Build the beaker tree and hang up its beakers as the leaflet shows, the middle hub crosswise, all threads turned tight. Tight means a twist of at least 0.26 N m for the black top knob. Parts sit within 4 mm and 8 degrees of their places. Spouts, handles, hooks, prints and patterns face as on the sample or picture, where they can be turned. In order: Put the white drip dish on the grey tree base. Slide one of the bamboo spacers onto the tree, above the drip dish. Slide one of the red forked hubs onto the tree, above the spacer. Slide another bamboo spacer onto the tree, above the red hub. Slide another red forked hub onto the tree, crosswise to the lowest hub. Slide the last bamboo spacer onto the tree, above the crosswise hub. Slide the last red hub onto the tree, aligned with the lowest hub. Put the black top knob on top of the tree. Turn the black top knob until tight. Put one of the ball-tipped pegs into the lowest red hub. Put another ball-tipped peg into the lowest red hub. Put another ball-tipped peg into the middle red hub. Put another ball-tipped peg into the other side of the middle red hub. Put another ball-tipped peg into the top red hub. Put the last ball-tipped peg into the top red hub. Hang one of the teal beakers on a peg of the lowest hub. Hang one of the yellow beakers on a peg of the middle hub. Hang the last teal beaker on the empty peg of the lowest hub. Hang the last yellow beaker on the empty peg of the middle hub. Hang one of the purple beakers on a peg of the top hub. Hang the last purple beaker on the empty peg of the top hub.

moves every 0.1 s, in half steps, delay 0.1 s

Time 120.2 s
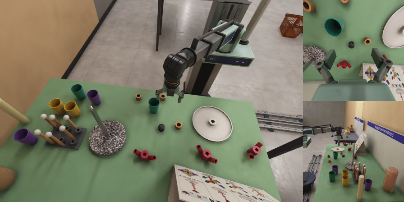C555 R525656360500600500599500486096e541605378

hold
R508502499498498500500
R522504500494496499500
R541508497490492498500
R559512498484488499500
R582516495480482499500
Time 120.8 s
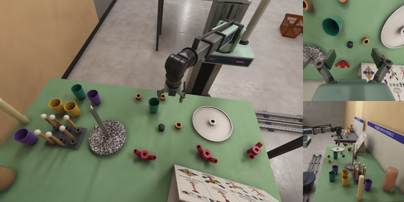C555 R527656360500600498599499487096e543605380

R604522495474476498491
R625526494468472497500
R637528494464470496481
R645530494462470496500
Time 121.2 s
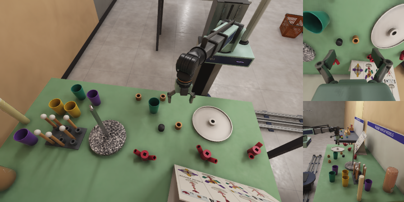C555 R543660359503599485600497499096e556609387

R645532492462468496488
R645536492462468496500
R644540490462468496500
R640550489464470494500
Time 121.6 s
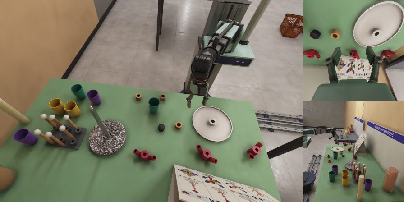C555 R566665358509594466598497517071e574616398

R634562488466472494500
R610574486472478495500
R582582483480484497500
R549576484488490498500
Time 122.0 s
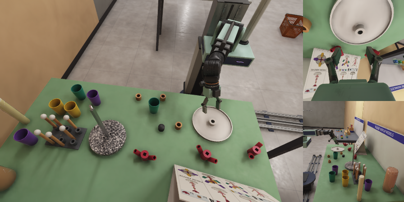C555 R585672356517587453595498531071e589628406

R527564486
R512542492
hold
hold
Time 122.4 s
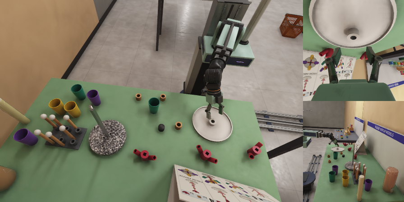C555 R594684354521583448593500537071e593638406

hold
R500502500
hold
hold
R500506498498500500500
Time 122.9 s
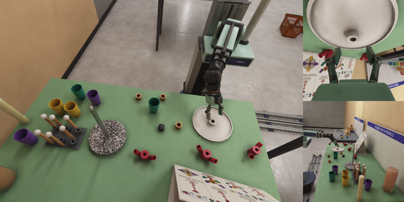C555 R594686354521583448593500537071e594639406

R501516496494500499500
R501532494488500496500
R501546492483500493500
R502552490481502493500
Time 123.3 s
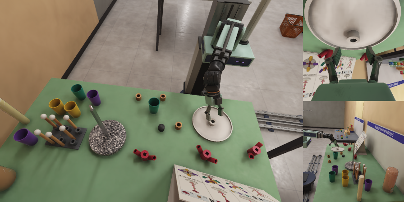C555 R594688353522581446593500537071e593642406

R502548490483502493500
R504540490485500495500
R503532492488500496500
R503522496492500497500
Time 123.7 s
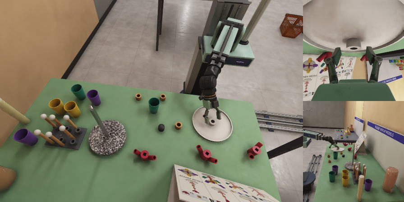C555 R595696352524575438593500537071e593651409

R500512498
R500506500498500500500
R500502500500500500460
R500500500500500500460
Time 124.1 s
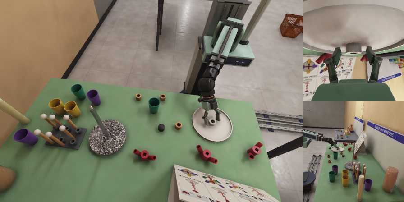C555 R595699351525572436593500537071e592654410

R500500500500500500460
R500500500500500500460
R500500500500500500460
R500500500500500500490
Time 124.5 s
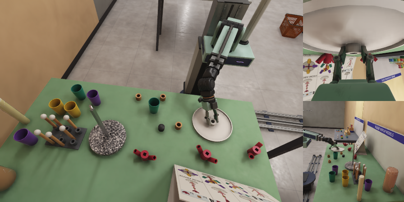C555 R595699351525572436593500537042e592654410

R500500500500500500490
R500500500500500500490
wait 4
R500488498
R500472498
R500450498
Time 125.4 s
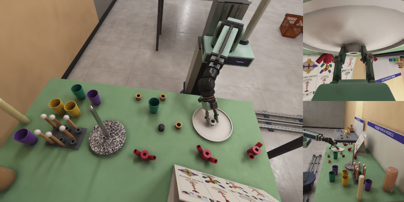C555 R595698351525572436593500537041e592654410

R498432500
R491410494
R482392489498502500500
R471380481
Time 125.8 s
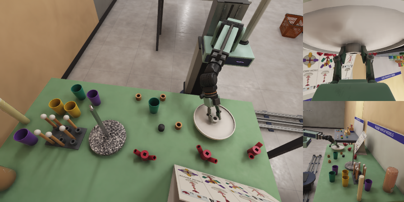C555 R594687351525572436593500537041e592646409

R464374474500504500500
R458374471500504500500
R455378468500504500500
R458392471
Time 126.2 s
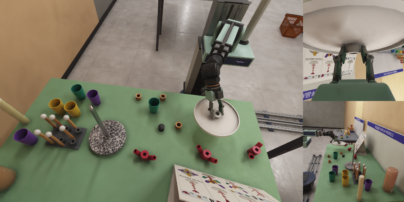C555 R589667347524573436594500535041e588630406

R464408474498504500500
R473430479
R480450487
R487470492
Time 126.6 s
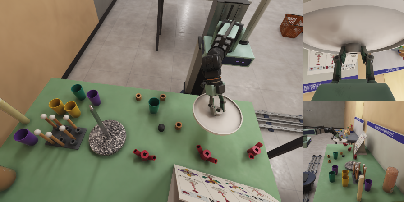C555 R583652342523572435594500533041e583617401

hold
hold
hold
hold
B500498500
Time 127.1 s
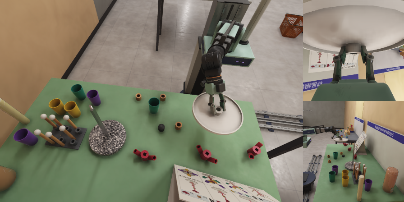C555 R582650342523572434594500533041e581614400

B500491500
B500481500
B500471500
R498500502 B500462500
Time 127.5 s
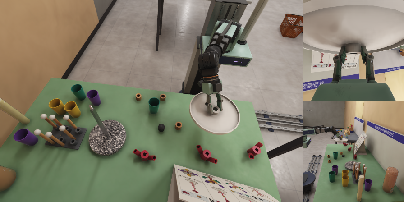C555 R577650342522572434594500533041e578614400

B500453501
B500446501
B499441500
B499437500
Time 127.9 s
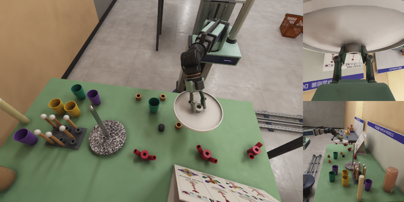C555 R556650346523572434594500533041e559614403

B500433501
B500431501
B500432500
B500433500
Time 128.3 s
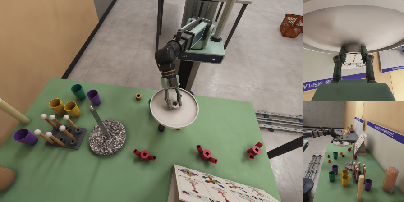C555 R531650349523572434594500533041e531614408

B499436501
B499440501
B500446500
B500453500
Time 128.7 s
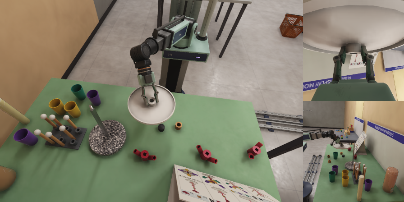C555 R501650354523572434594500533041e503614412

B499461500
B500470500
B500479500
B500489500
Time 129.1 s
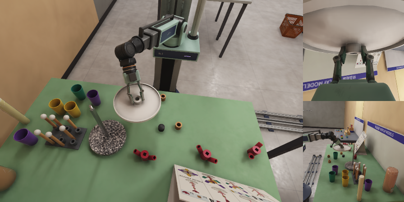C555 R486650356523572434594500533041e485614414

hold
hold
hold
hold
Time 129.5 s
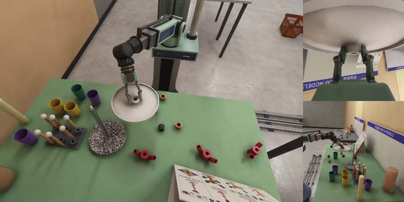C555 R484650356523572435594500533041e483614415

hold
hold
hold
R498486498
R495470495500502500500
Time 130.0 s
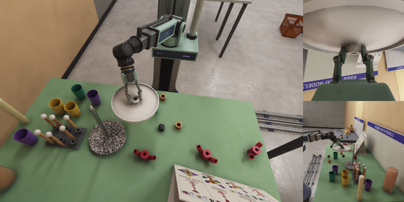C555 R483650356523572434594500533041e483614415

R489446490500502502500
R486424486497504504500
R479402480495504505500
R474386475495504505500
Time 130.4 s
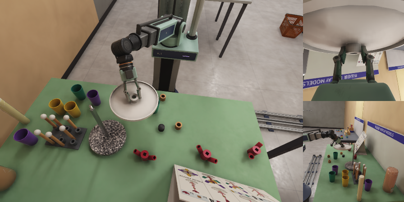C555 R482643355522572434595501532041e482609413

R465378470495504505500
R455378464495504505500
R441386456495506503500
R428400447498506502500
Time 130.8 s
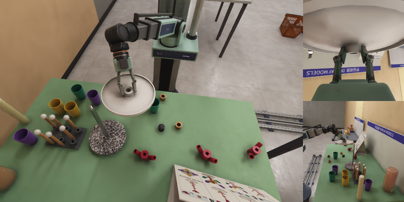C555 R477624351518571432595505530041e479593409

R411420440500508498500
R397442434503508496500
R390464433503508494500
R388482433503508494500
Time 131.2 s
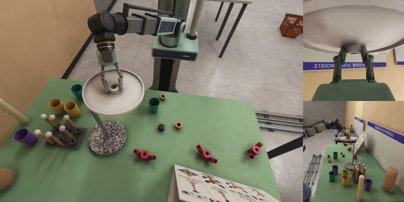C555 R464610341515571431596505526041e468580400

R398496440503508494500
R413508449505508495500
R439516465
R463518480
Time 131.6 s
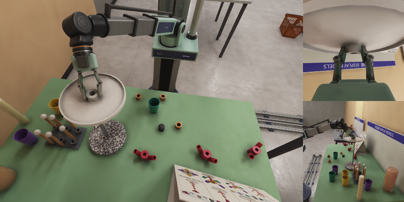C555 R448609331515572432597501522041e453577389

R483514491
R492508497
hold
hold
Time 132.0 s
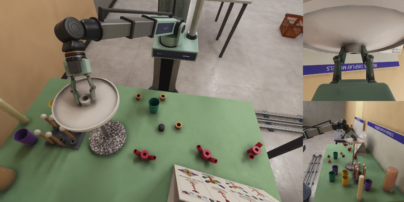C555 R443611329515572433598500521041e448579386

hold
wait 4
R502510502
R502522502500500498500
R502530502
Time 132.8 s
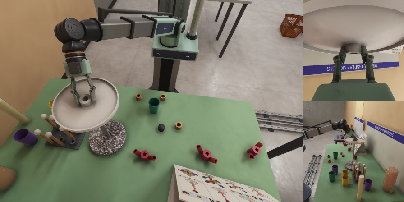C555 R443612329515572433598500521041e448579386

R500534502
R500534502
R500536502
R500538500
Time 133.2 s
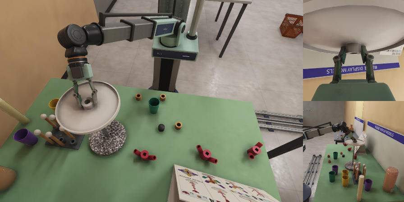C555 R443617329515572433598499521041e448584386

R500538500
R500540500
R500544500
R500562500
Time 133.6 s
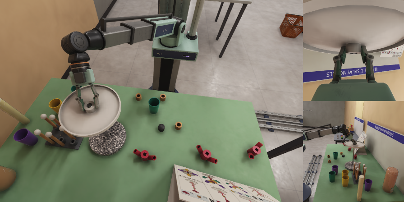C555 R443624329515572433598499521041e448589386

R498584500
R500604500
R500622500
R500632500
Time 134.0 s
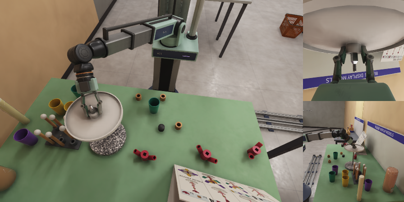C555 R443637329515572433598499521041e449600387

R500636500
R498636502
R498636500
R498636500
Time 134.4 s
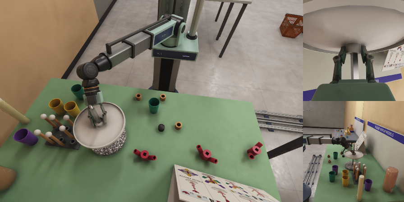C555 R443656329515572433598499521041e449618387

R500634500
R500624500
R500610502
R500588502
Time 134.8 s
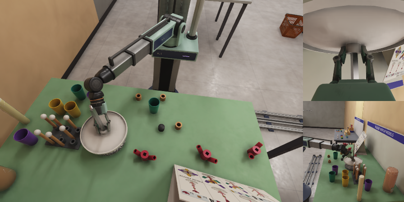C555 R443679329515572433598499521041e449637387

R500566500
R500548500
R500534500
hold
